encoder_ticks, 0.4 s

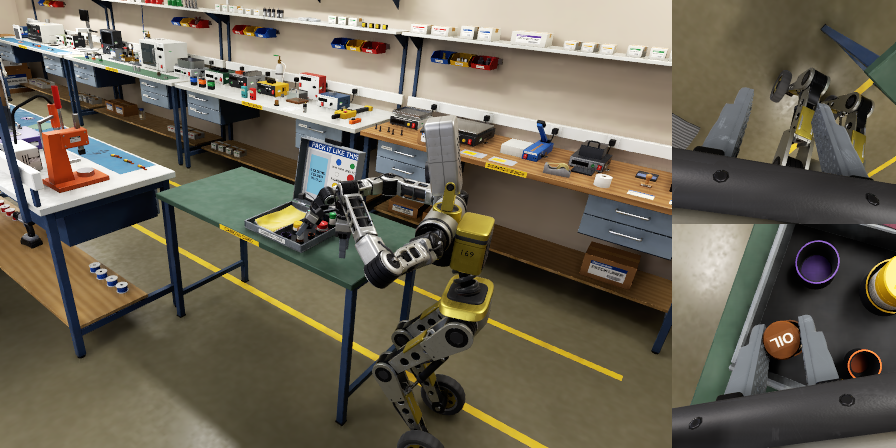R joints 90 11 -94 64 71 -60 41, 641 -8 73, 51 17 -84, 32 -95 0, 26. L joints 145 79 -108 120 118 -115 61, 291 339 251, 0 0 -100, 26 -97 0, 51. Torso joints 315. Base. Camera -231 1607 1019, 36 -82 -44, -90 -42 5
3072,2174,977,2776,2859,1361,2509,26,3696,2943,819,3410,3393,735,2740,51,315,0,0,2048

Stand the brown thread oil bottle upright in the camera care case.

3059,2170,961,2770,2854,1378,2515,15,3693,2947,816,3415,3389,738,2740,51,318,0,0,2048
